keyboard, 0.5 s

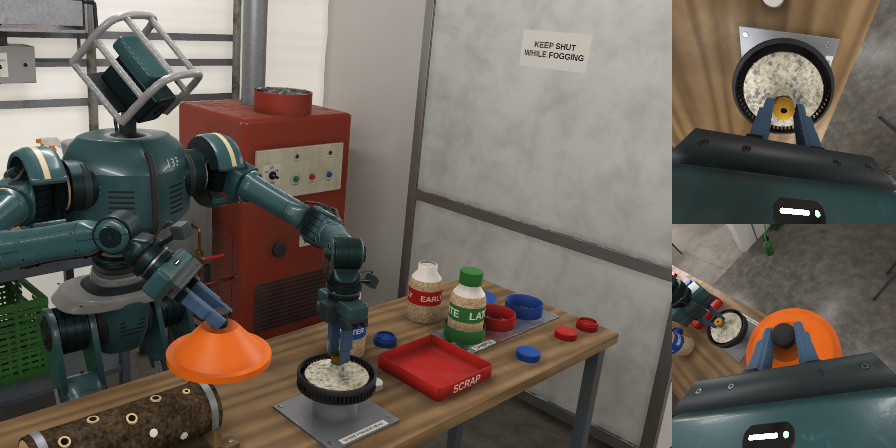R -156 488 1040, 80 60 -10, -12 -1 -99, 28. L 47 658 1263, 0 100 -2, 56 -1 -83, 29. Base. Camera 797, 2 30 96, 100 -6 0

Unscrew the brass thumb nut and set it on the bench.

R> x28 L> q37 x29
